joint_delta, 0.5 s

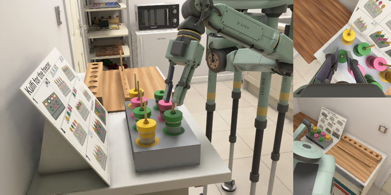R joints -74 99 59 105 94 95 138, 743 191 1027, 49 10 -87, 20 -98 0, 22. Torso joints 578. Base. Camera 1230 656 1296, -60 -71 -37, -75 66 -4

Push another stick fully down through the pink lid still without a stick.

R522548438498424534515500 B500500500
